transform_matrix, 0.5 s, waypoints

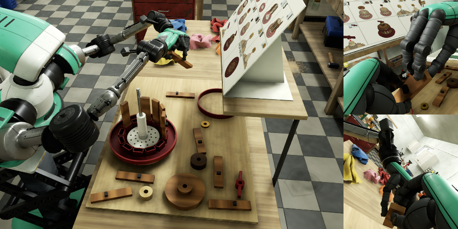R 542 228 273, 27 50 -82, 5 85 53, 18, tips 15 30 125, 24 64 126, 7 63 126, -10 40 66, -21 39 60. L 577 262 232, 20 -62 -76, -79 35 -50, 14, tips 15 -27 124, 15 -67 126, 6 -45 63, -10 -43 56, -22 -42 50. Base. Camera 652 -749 826, -8 75 -66, 99 10 -1
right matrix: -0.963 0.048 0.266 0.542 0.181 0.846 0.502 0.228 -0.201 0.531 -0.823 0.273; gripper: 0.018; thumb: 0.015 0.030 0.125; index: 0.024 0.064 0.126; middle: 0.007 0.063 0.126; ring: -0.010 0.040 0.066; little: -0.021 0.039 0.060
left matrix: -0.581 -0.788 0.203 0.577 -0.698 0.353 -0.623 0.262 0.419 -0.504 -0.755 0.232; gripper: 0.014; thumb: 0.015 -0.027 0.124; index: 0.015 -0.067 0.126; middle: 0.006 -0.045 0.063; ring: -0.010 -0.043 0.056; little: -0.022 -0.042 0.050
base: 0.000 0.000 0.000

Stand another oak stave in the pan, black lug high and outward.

right matrix: -0.962 0.046 0.270 0.544 0.182 0.843 0.506 0.232 -0.204 0.536 -0.819 0.267; gripper: 0.000; thumb: 0.015 0.037 0.125; index: 0.024 0.054 0.126; middle: 0.007 0.057 0.125
left matrix: -0.581 -0.788 0.204 0.577 -0.697 0.353 -0.623 0.262 0.419 -0.504 -0.755 0.232; gripper: 0.000; thumb: 0.017 -0.039 0.121; index: 0.017 -0.056 0.123; middle: 0.006 -0.045 0.062; ring: -0.011 -0.042 0.056
